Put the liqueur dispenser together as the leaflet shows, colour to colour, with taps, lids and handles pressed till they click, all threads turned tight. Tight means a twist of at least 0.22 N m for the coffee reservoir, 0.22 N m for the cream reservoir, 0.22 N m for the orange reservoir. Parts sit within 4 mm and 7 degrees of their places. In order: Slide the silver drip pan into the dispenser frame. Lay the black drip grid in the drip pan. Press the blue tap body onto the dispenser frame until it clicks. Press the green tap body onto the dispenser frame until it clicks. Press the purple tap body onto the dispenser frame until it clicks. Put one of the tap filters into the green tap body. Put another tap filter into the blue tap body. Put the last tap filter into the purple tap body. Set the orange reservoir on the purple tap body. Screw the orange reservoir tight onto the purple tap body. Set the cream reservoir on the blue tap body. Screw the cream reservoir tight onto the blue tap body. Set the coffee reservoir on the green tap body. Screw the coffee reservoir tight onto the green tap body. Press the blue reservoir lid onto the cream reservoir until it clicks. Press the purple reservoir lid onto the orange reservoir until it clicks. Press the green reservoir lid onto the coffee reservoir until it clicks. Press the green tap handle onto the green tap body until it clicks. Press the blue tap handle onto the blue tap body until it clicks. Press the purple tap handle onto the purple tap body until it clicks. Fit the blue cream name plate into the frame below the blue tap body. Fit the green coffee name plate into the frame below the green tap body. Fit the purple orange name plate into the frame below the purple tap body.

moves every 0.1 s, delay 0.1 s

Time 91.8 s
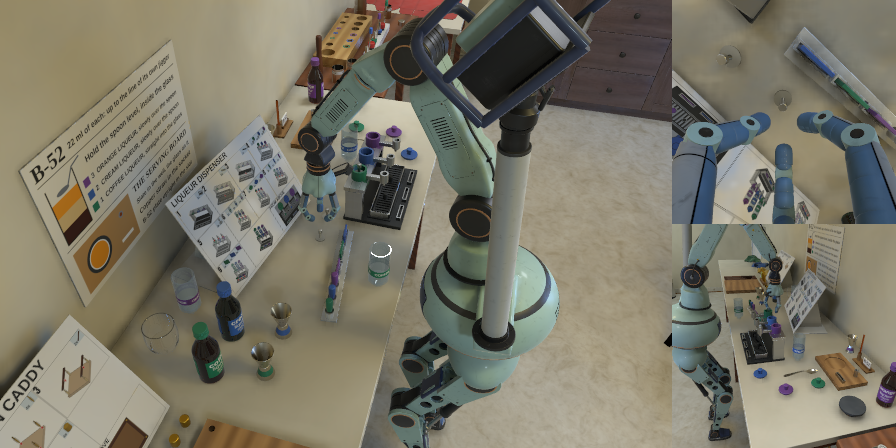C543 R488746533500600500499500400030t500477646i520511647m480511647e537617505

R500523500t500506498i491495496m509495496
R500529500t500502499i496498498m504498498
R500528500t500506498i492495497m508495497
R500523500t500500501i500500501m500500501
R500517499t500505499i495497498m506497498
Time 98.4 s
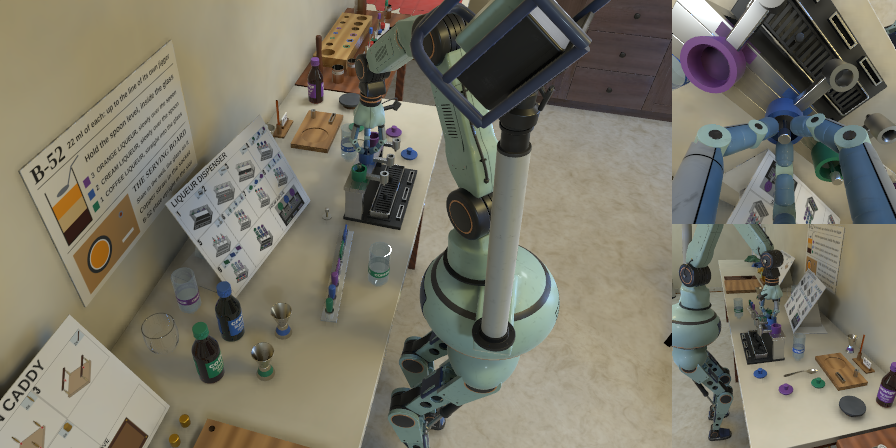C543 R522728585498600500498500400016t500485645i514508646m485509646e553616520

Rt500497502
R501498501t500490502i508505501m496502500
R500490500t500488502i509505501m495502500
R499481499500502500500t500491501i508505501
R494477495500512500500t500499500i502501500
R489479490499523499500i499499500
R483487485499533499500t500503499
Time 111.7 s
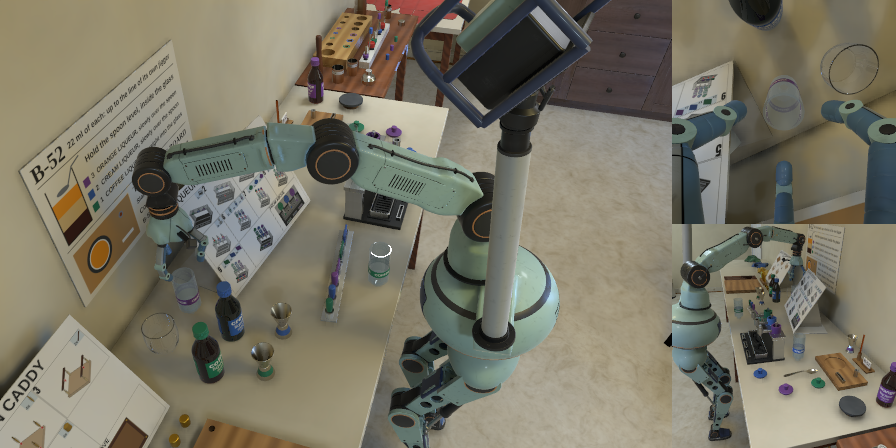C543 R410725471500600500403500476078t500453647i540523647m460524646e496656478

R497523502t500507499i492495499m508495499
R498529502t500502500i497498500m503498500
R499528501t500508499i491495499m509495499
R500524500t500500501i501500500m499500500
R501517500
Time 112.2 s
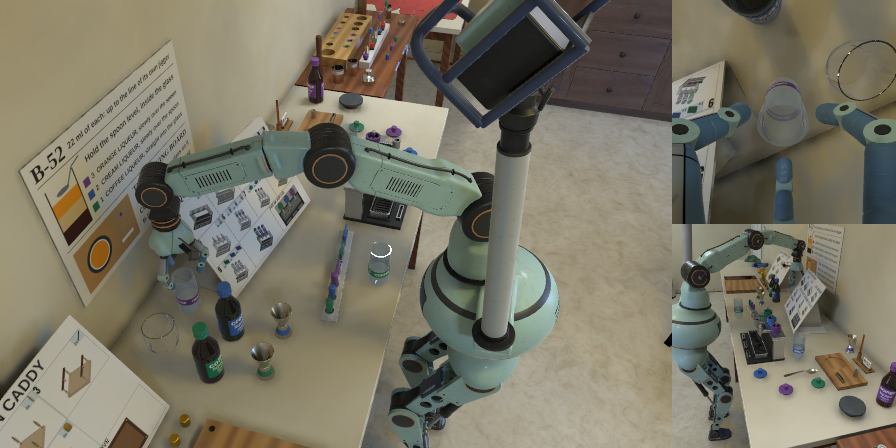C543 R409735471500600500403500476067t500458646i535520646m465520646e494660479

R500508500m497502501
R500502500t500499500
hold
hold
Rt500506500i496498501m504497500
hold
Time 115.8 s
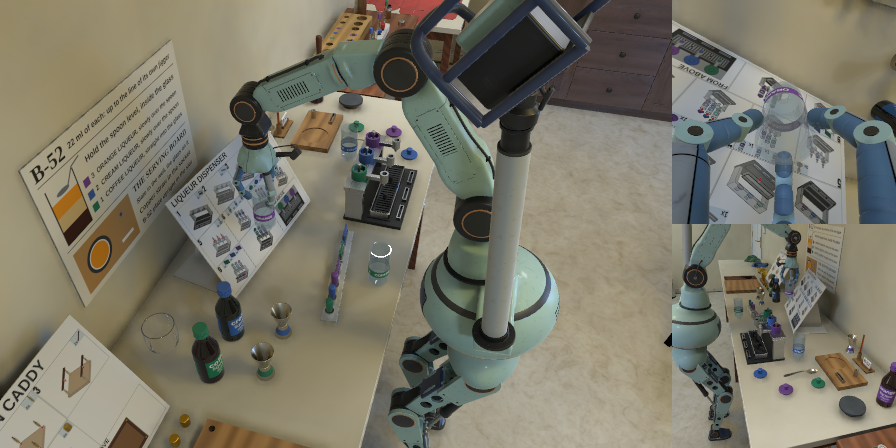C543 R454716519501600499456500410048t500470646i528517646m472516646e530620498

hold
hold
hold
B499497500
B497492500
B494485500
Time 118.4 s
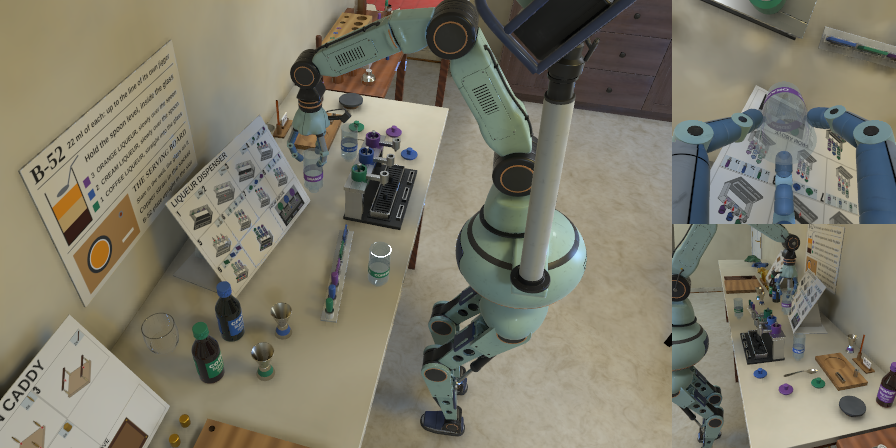C543 R483716558501600500456500410048t500469646i528516646m472516646e560620537

R519487523500488500500
R529480534500483500500
R534478540500480500500
R537477543500478500500
R538476544500477500500
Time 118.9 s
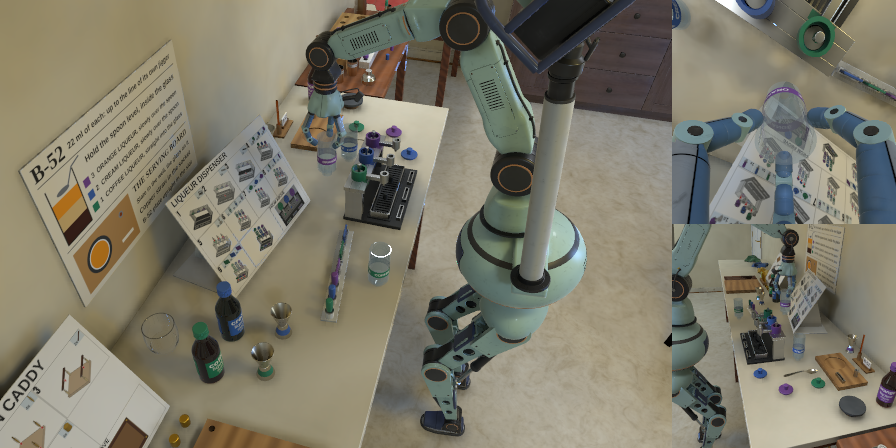C543 R495709571501600500478500402048t500469646i528516646m472516646e569615539

R540477544500477499500
R540479544500477499500
R541483543500477500500
R541487541500478500500
R535494533500482499500
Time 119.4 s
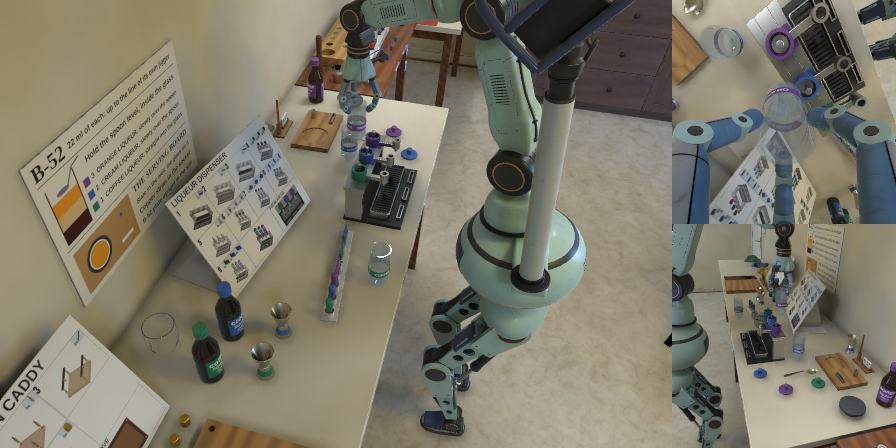C543 R517697595500600499521499402048t500469646i528516646m472516646e580611542

R525500524501487499500
R514502514501493499500
hold
hold
R499500499500500500500
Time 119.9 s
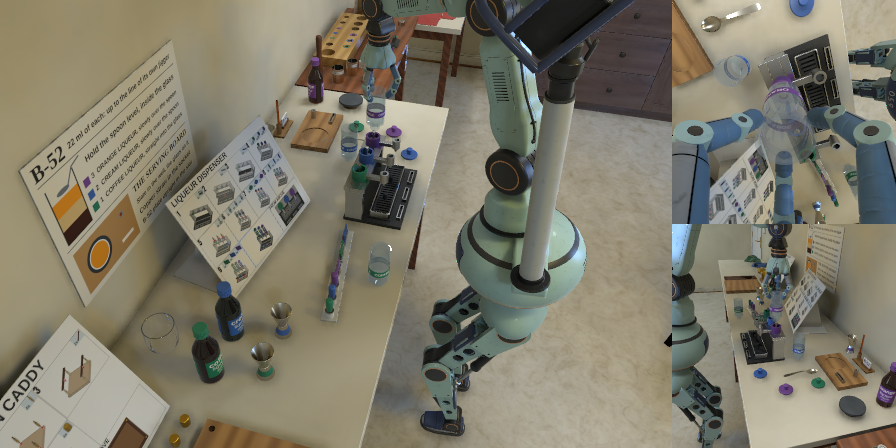C543 R529696606501600500540499409048t500469646i528516646m472516646e583611544

hold
hold
R499501499501500500500
R497503498
R498506498501500500500
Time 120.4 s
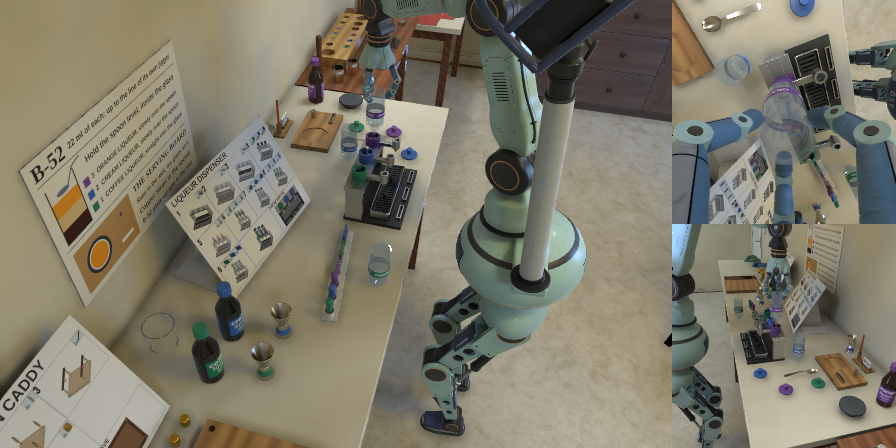C543 R528696606501600500540500409048t500469646i528516646m472516646e583610543

R499509500
R500510501
R500509500
R500508500
R500507500
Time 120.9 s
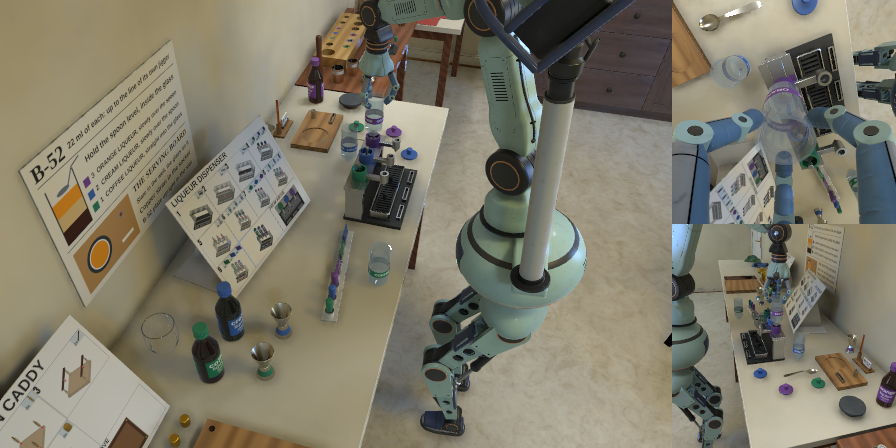C543 R528701605501600501540500409048t500469646i528516646m472516646e582611544

R500506500
R500506500
hold
hold
R500502500500513500500t500515495i482488493m517491494
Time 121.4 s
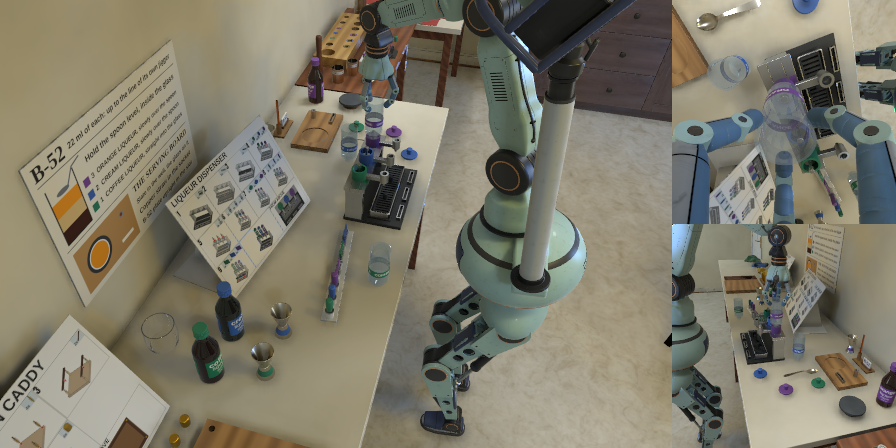C543 R528704605501600501540500409048t500469646i529516646m472516646e582611545

R501502500500528500500t500513496i484489494m515492495
R501502501500542500500t500512496i485490495m513492496
R501502501500550500500t500511496i486491495m512492496
R501502500500554500500i487492495m511493496
R501502500500555499500t500510497
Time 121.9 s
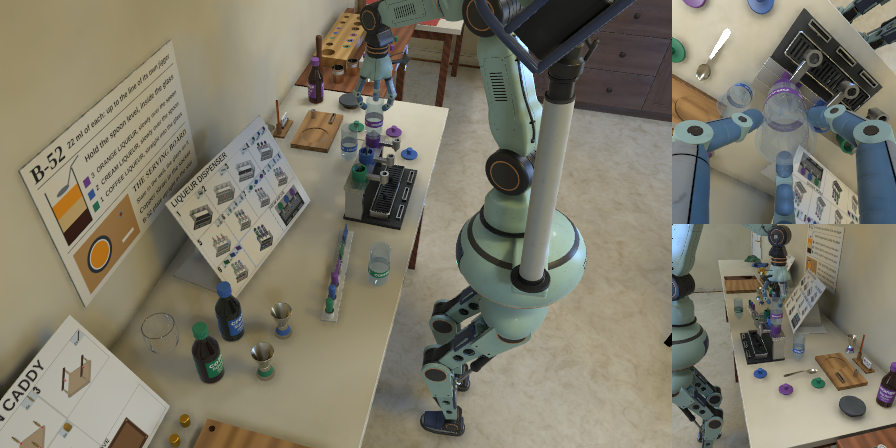C543 R528704606501600500476500403048t500469646i529516646m472516646e582611545

R501502501500556499500m510493497
R501502500500555500500i488492496
R501502500500556500500i488493496
R501502500500555499500
R501502500500555499500
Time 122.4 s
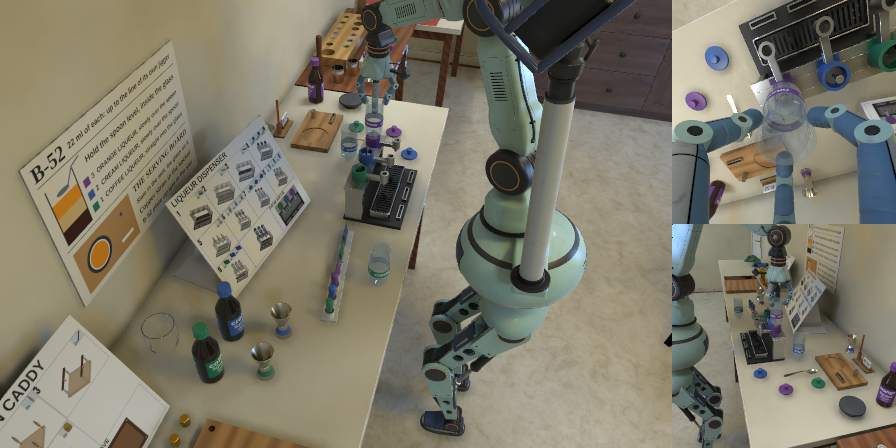C543 R528704606500600499405500470049t500469646i529516646m472517646e582611545

R501502500500555500500m509493497
R501502500500555500500
R500502500499555499500
R500502500499555499500
R500502500500556500500
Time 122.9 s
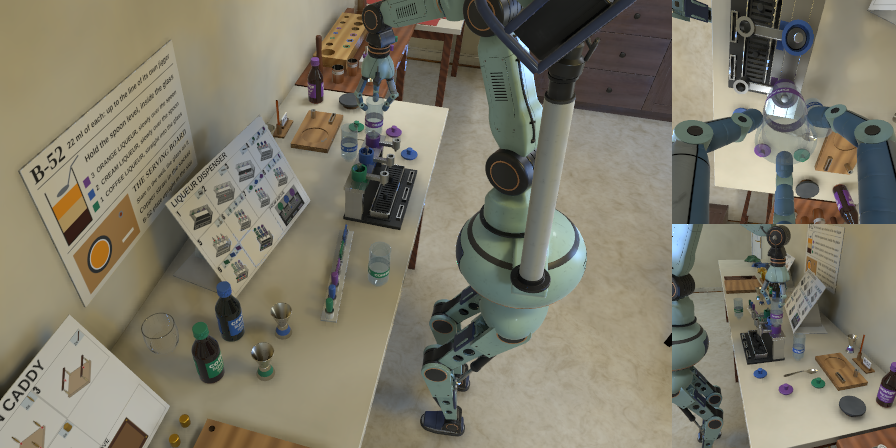C543 R528704605499600499425500566049t500469647i530516646m472516646e582611545

R500502499500554500500
R500502499500554500500
R500502500500555499500
R500502500500555499500
R500502500500555500500
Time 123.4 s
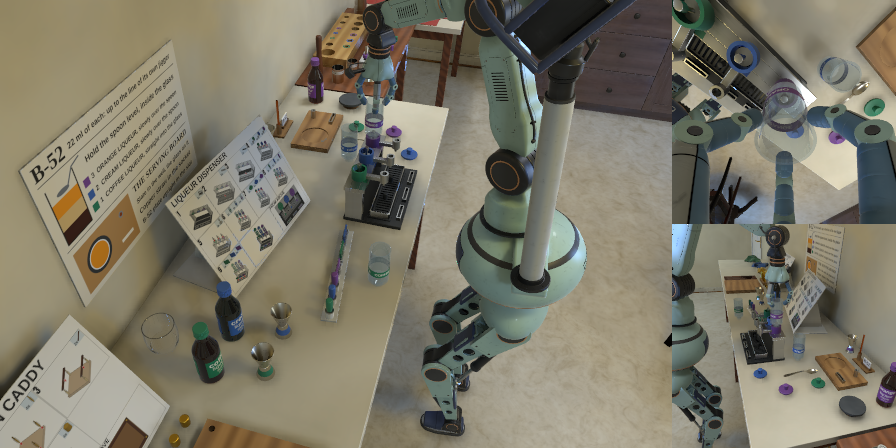C543 R528704605499600500516500599048t500469647i530516646m472516646e583611544

R500502500500555500500
R500502500499556500500
R500502500499555500500
R500502500500555499500
R500502500500554499500
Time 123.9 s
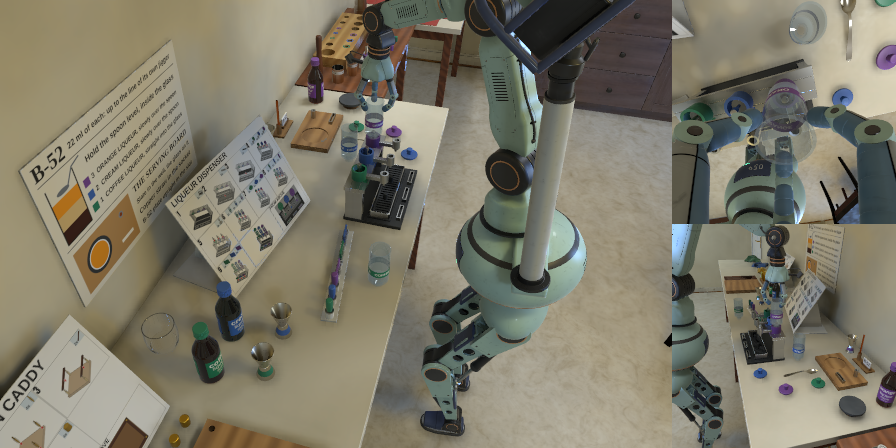C543 R528704605499600501593501538048t500469647i529516646m472516646e583611544

R500502501500554500500i488495497m508493498
R500502501500554500500
R500502501500546499500
R500502500500535499500
R500502500500521500500i489493497m510494497
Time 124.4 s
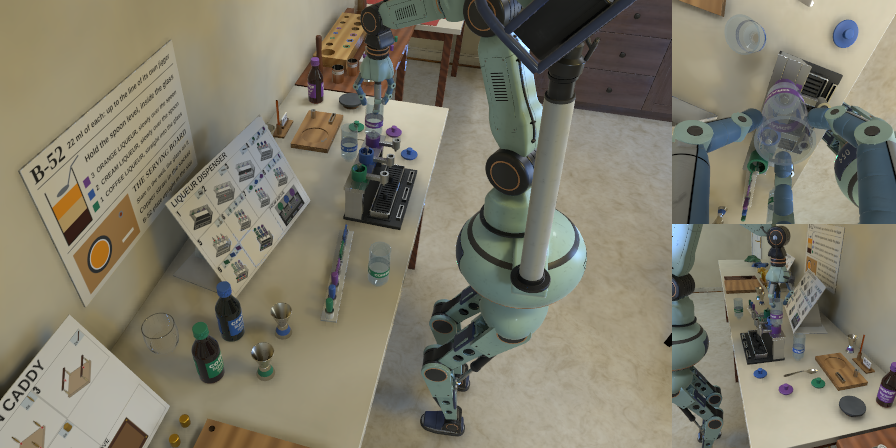C543 R528704605500600502586501450049t500469647i528517646m471515646e582611544

hold
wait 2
R500501500t500505499i494496499m505497499
Rt500499500i499500500m500500501
R500499500499497500500t500498500i502501500m498501500
R501497500499493500500t500496500i503502500m496502500
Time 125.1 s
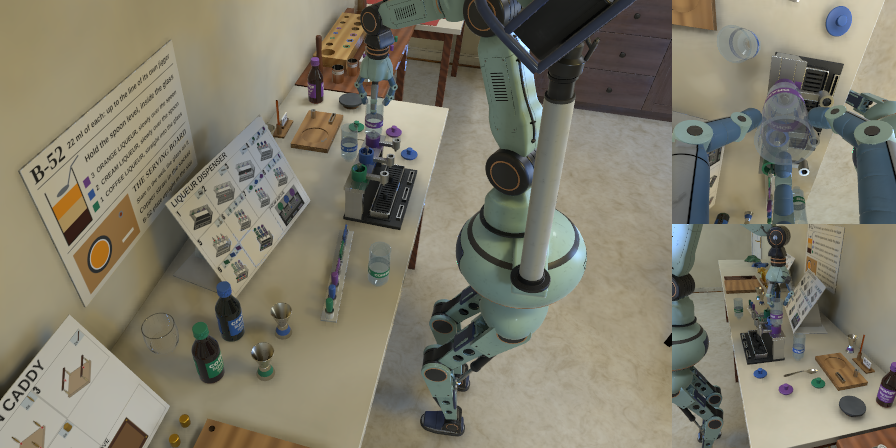C543 R528704605500600501580501440051t500468647i529517647m471516647e582611544

R501496501499485500500t500493500i505503500m495503500
R501495500499476500500m496503500
R500497500500462500500t500496500i502501500m498502500
R500497500500451501500t500499500
R500498500500446501500
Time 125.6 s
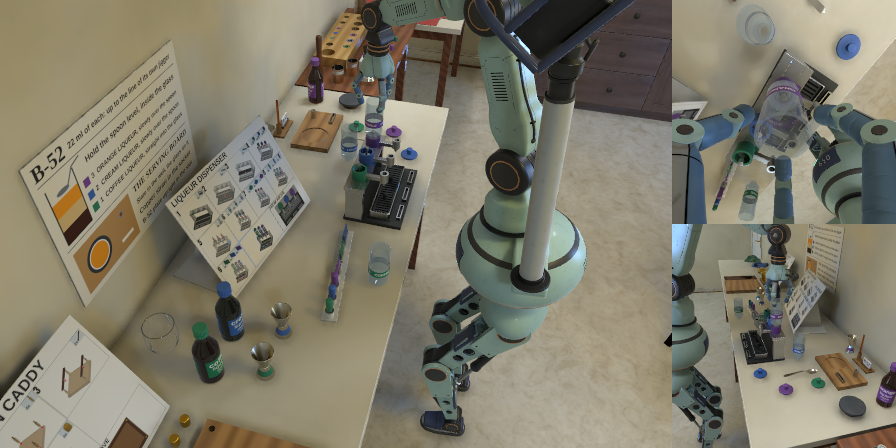C543 R528702605500600500599500483063t500460647i534520647m466519647e582611544

R500499500500444500500
R500501500500443500500
R500501500500444500500
R500500500500445500500
R500500500499445500500
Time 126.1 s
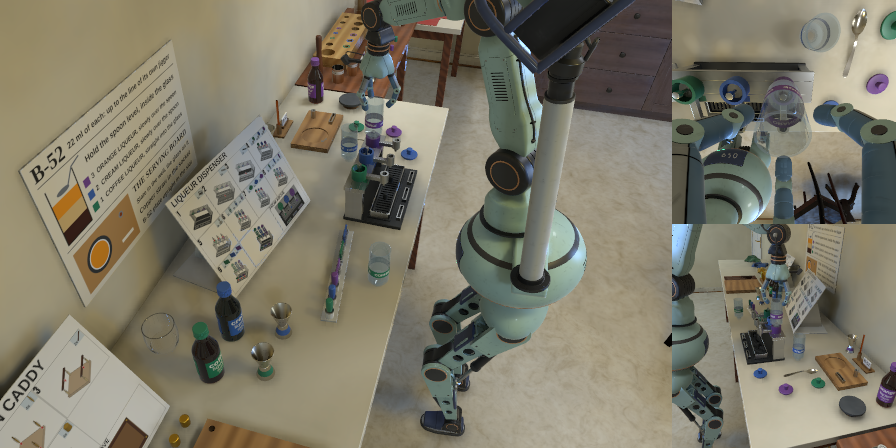C543 R528702605500600501564500577063t500460647i534520647m466519647e583611544

R500500500499444500500
R500500500500444501500
R500500500500445501500
R500500500500445500500
R500500500500445500500
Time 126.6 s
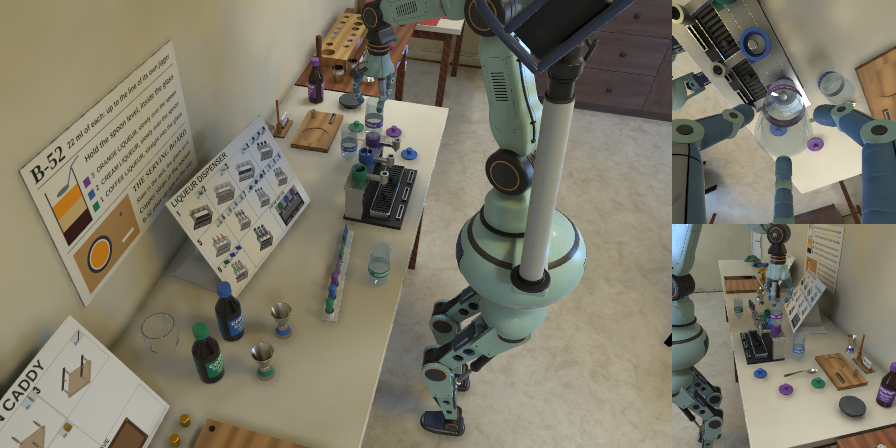C543 R528702605500600500466500594063t500460647i534520647m466519647e583611544

R500500500500445500500
R500500500500445500500
R500500500500445500500
R500500500500445500500
R500500500500445500500
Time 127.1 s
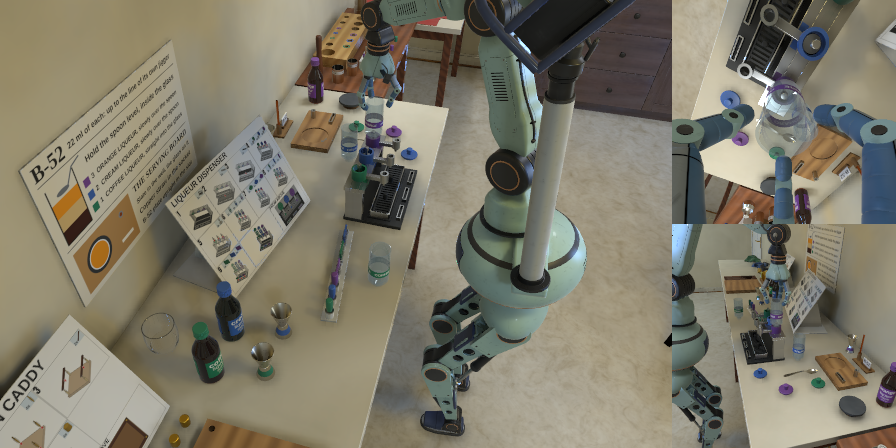C543 R528702605500600500402500518063t500460647i534520647m466519647e583611544

R500500500500444501500
R500500500499445501500
R500500500500445500500
R500500500500445500500
R500500500500445500500
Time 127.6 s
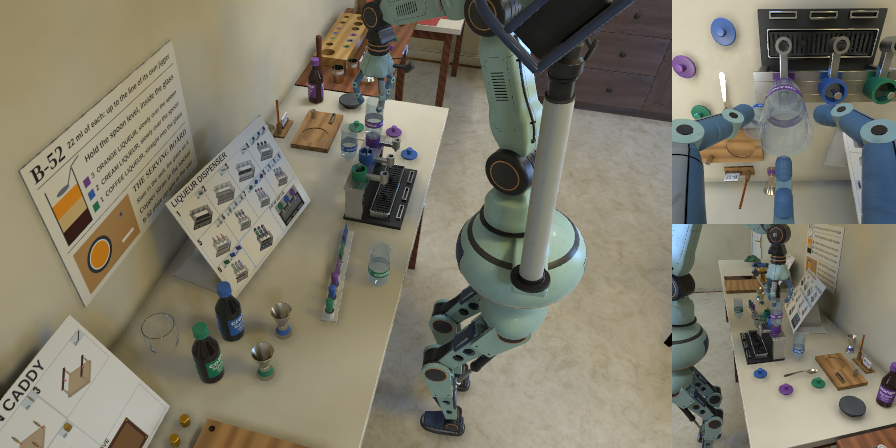C543 R528702605500600500435500424063t500460647i534520647m466519647e583611544

R500501500500445500500
R500502500500444501500
R500504500500445501500
R500505500500454500500
R500505500500464500500
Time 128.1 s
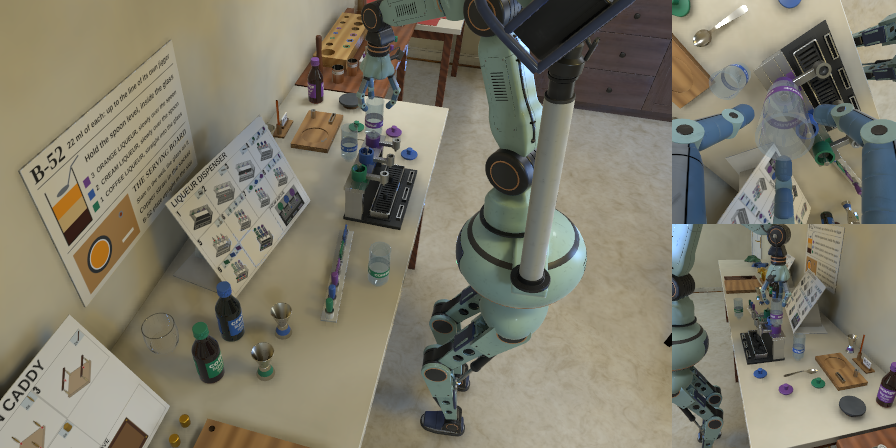C543 R528703605500600500530500405063t500460647i534520647m466519647e582611544

R500503500500480500500
hold
hold
Rt500506500i496497500m505498500
hold
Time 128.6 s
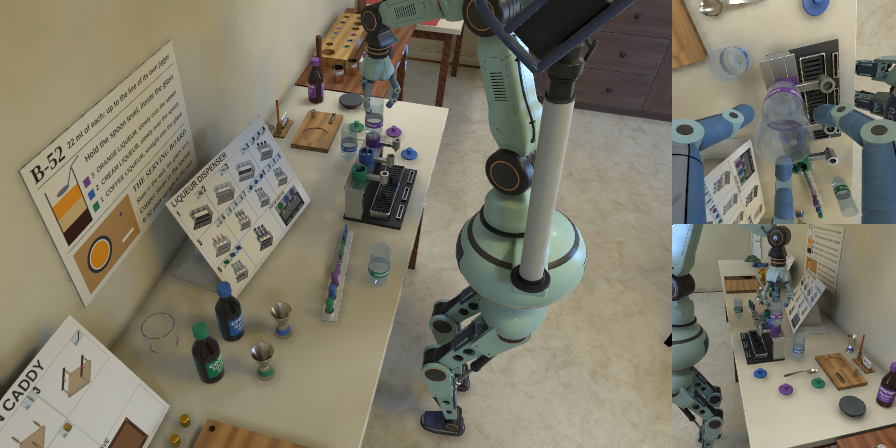C543 R528704605500600500553500415063t500461647i534520647m466519647e582611545

Rt500506500i496497500
Rt500506500i496498500m504497500
Rt500506500i496498500m504497500
Rt500501500i499500500m500499500
Rt500504498i496497498m504497498
Rt500508497i491495497m509495497
R500500500500502500500t500511496i488493496m512493496
R500500500500513500500
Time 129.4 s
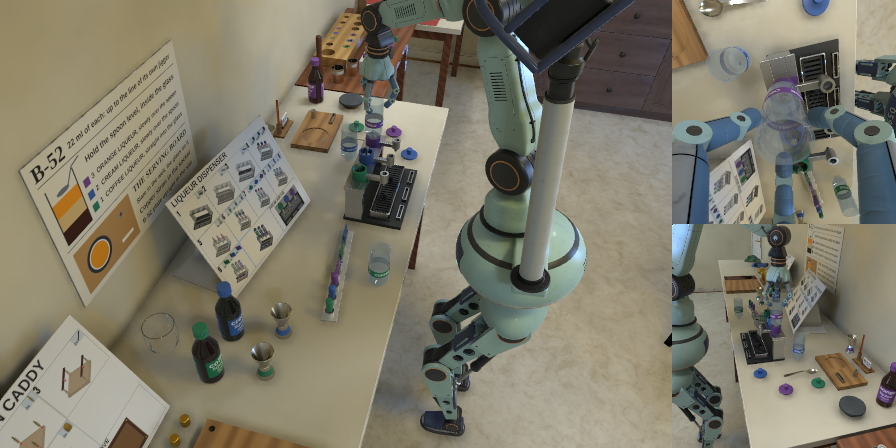C543 R528704605500600500552500415050t500468647i529516646m471517646e582611545

R500500500500528500500
R500500500500542500500
R500500500501550500500t500509497
R500500500501554499500
R500500500500556500500
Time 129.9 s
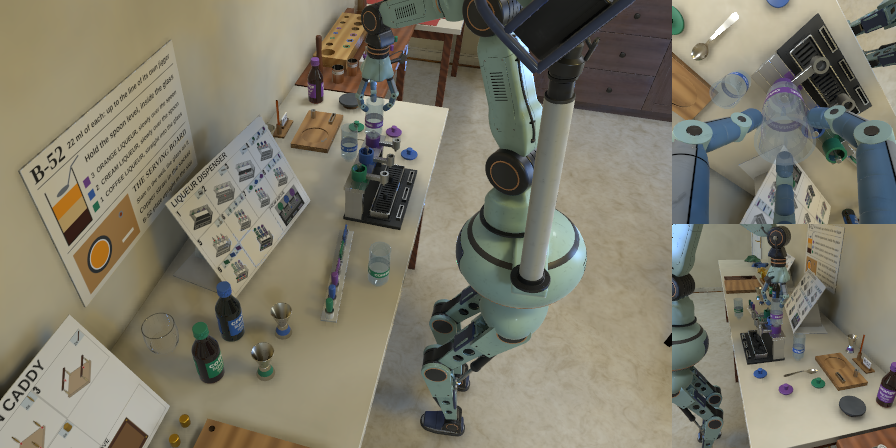C543 R528704605500600500497500400049t500469646i528516646m472517646e582611545

R500500500500556500500
R500500500500556500500
R500500500500557499500
R500500500500555499500
R499500500500556500500
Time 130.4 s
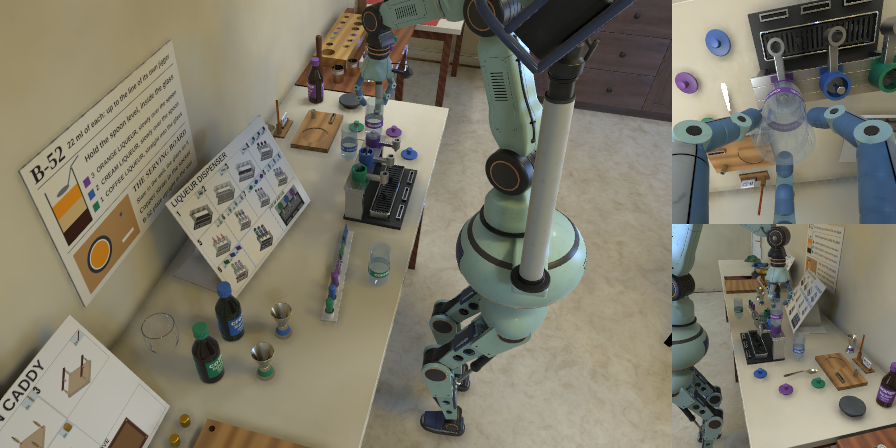C543 R528704605500600500412500452049t500469646i529516646m472517646e582611545

R500500500500556500500
R500500501500556500500
R500500501500557499500
R500500500500556499500
R500500500500555500500
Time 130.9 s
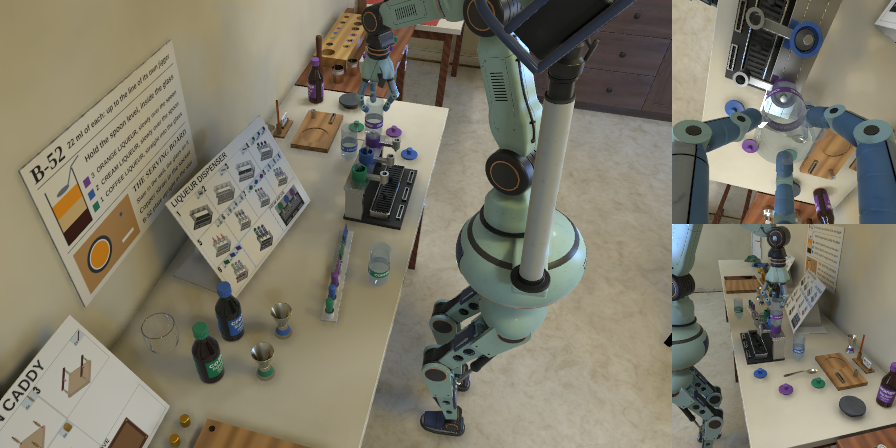C543 R528705605500600500415500553049t500468646i529515646m473517646e582611545

R500500501500556500500
R500500501500556500500
R500500501500556500500i488495496m509493496
R500500501500555500500
R500500501500555499500
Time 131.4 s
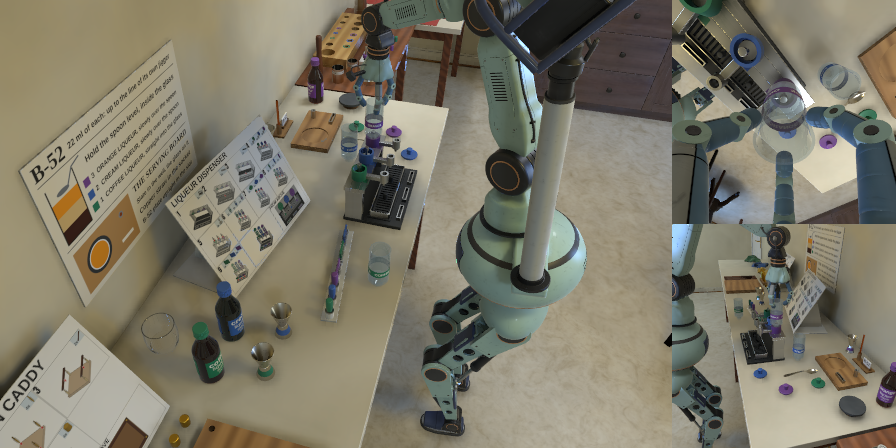C543 R528705605500600500503500600049t500468646i529515646m472516646e582611545

R500500500500556499500
R500500500500556500500
R501500500500556500500
R501500500500556500500
R500500500500555500500
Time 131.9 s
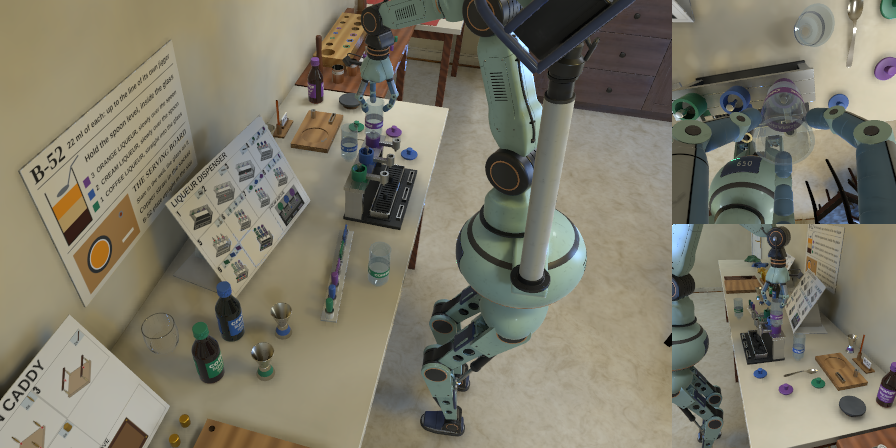C543 R528705605500600500588500548049t500468646i528516646m472516646e582611545

R500500500500556499500
R500500500500555499500
R500500500500548500500
R500500500500537500500
R500499500500521500500
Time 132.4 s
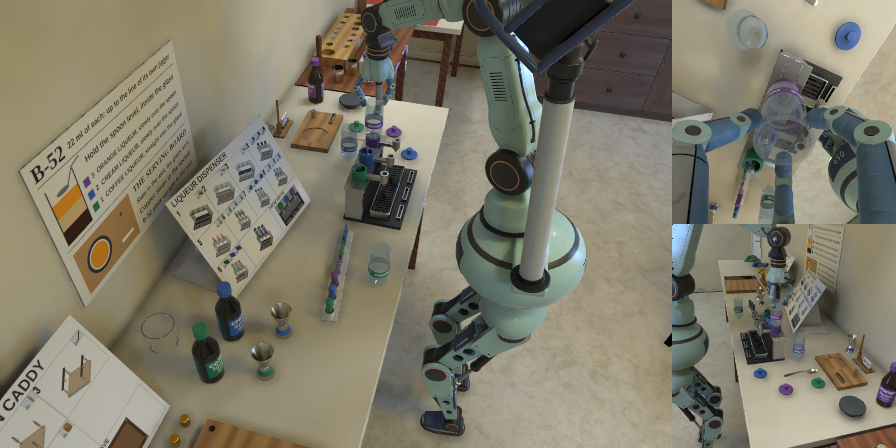C543 R528705605500600500589500454049t500468646i528516646m471516646e582611545

Ri490494497m510494497
hold
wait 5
R500498500t500505499i495496499m505497499
Rt500499500i499500500m501500500
R500497500500497500500t500498500i502501500m498501500
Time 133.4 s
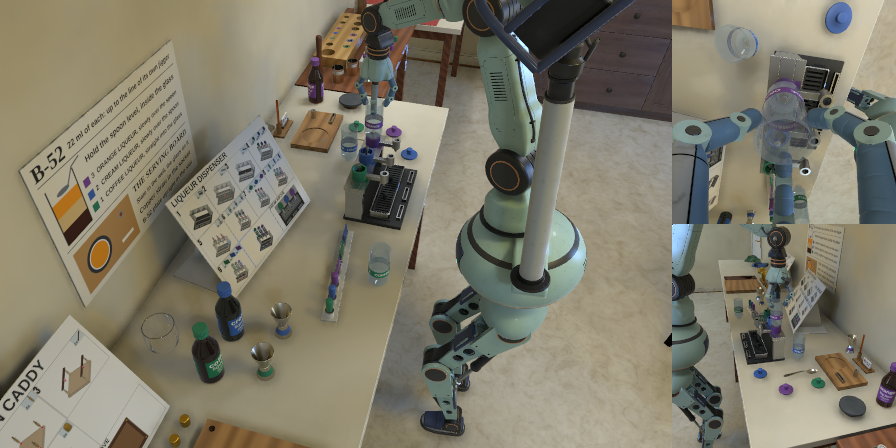C543 R528705605500600500579500438050t500468647i528516646m471516646e582611545

R500496500500493500500t500496500i503502500m496502500
R500496500500485500500t500496500i504502500m496502500
R500497500500476500500
R500497500500463500500t500497500
R500497500500451500500i502501500
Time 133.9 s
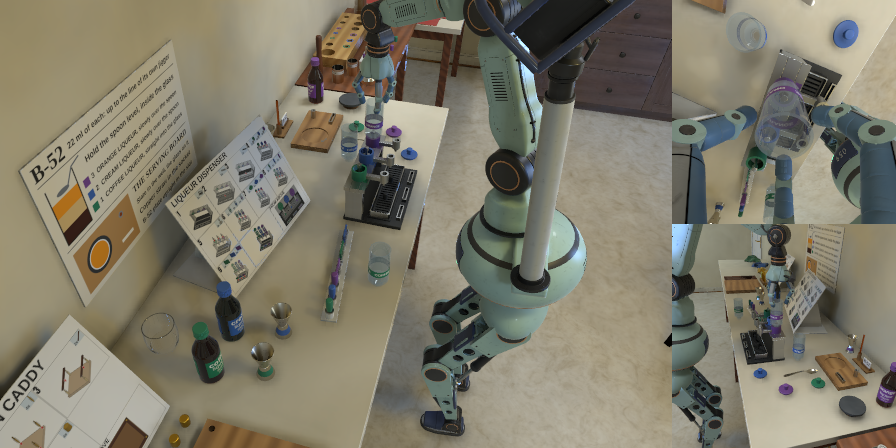C543 R528703605500600500593500464059t500463647i532519647m467519647e582611544

R500499499500446500500
R500500499499444501500
R500500500499444501500
R501500501500444500500m500501500
R500500500500444500500
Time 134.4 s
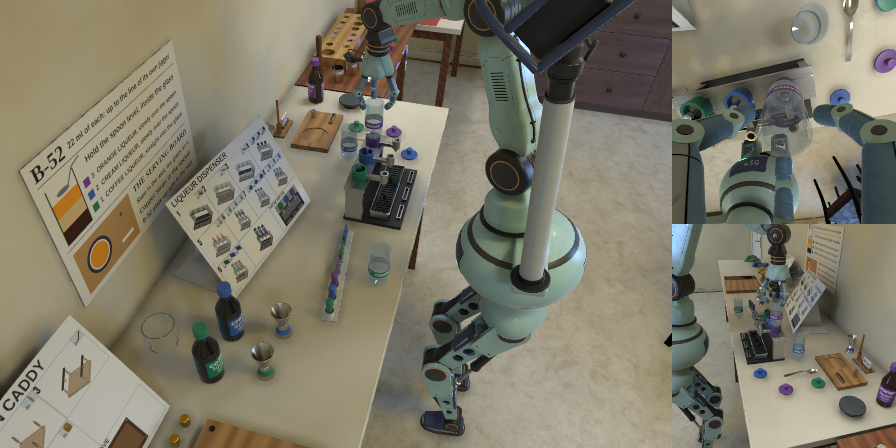C543 R528702605500600500580500561061t500461647i534520647m467519647e583611544

R500500500500445500500
R500500500500445501500
R500500500500444501500
R500500500500443500500
R500500500500444500500
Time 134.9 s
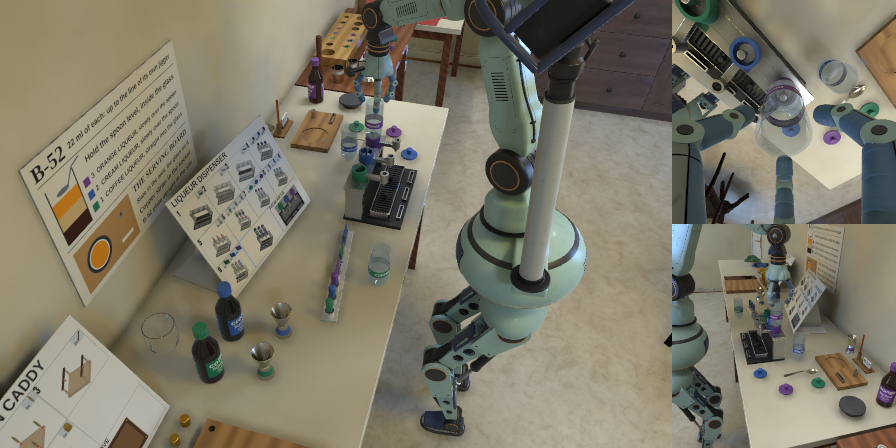C543 R528702605500600500488500599062t500461647i534520647m467520647e583611544

R500500500500445500500
R500500500500444500500
R500500500500444500500
R500500500500445500500
R500500500500444500500
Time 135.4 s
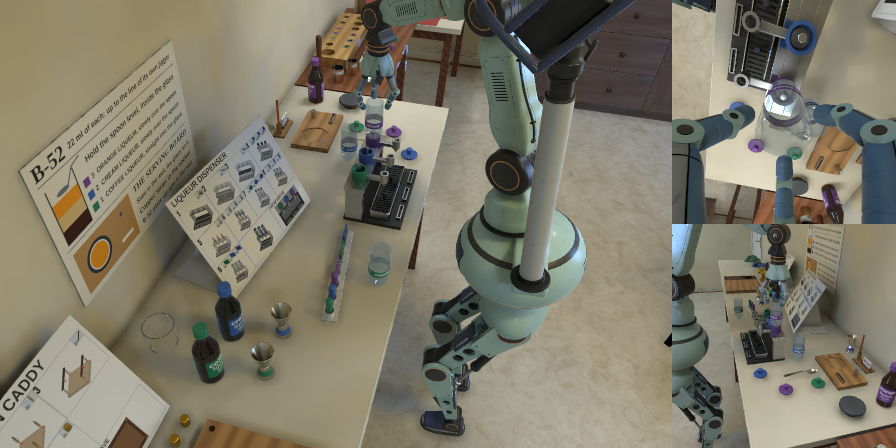C543 R528702605500600500408500540062t500461647i534520647m467520647e583611544

R500500500500444500500
R500500500500445500500
R500500500500445500500
R500500500499445500500
R500500500499445500500
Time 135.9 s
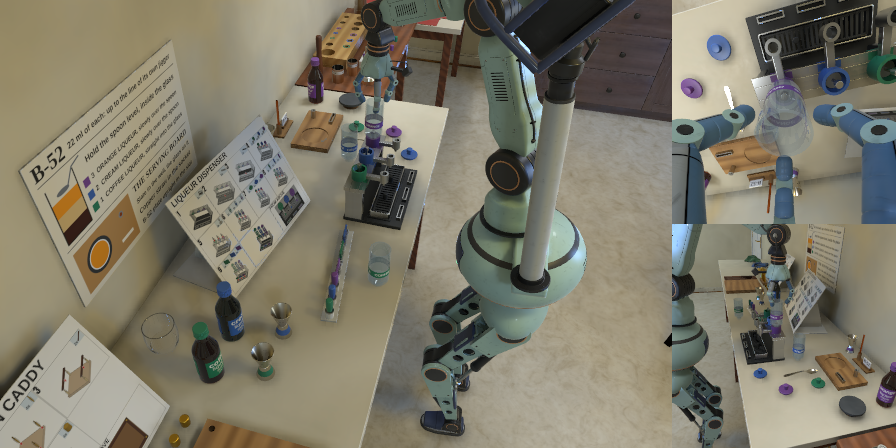C543 R528702605500600500420500440062t500461647i534520647m467520647e583611544

R500500500500445501500
R500500500500444501500
R500502500500445500500
R500504500500445500500
R500505500500454501500
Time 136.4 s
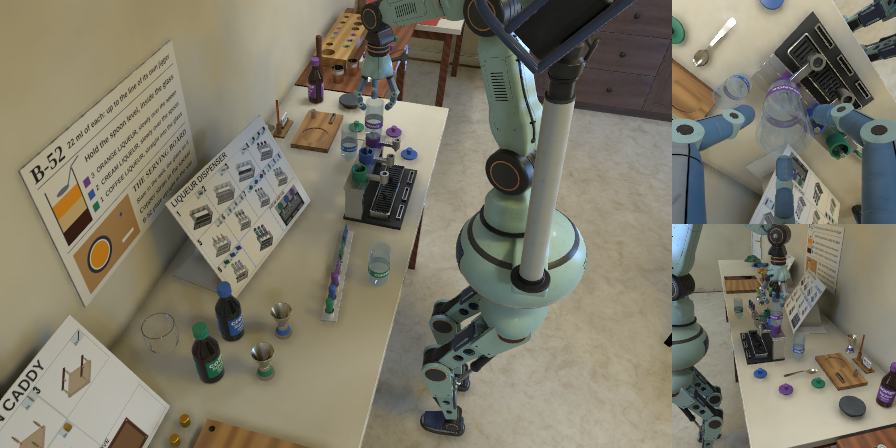C543 R528703605500600500510500401062t500461647i534520647m467520647e582611544

R500505500500465501500
R500503500500479500500
R500501500
hold
hold
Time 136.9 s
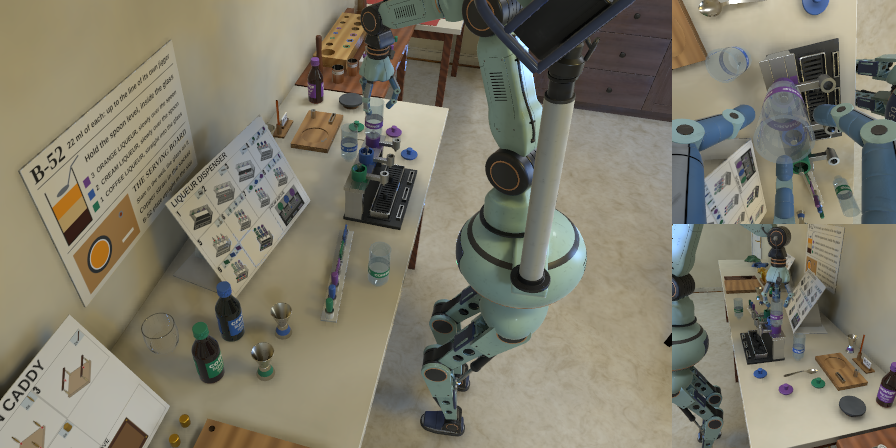C543 R528705605500600500552500414062t500461647i534520647m467520647e582611545

Rt500505500i496497500m504497500
hold
Rt500505500i496497500m504497500
Rt500505500i496498500m504498500
Rt500505500i496498500m504498500
Rt500501500i499500500m501500500
Rt500503499i495497499m505497499
Rt500507498i491495497m509494497
R500500500500502500500t500510497i488493496m512493496
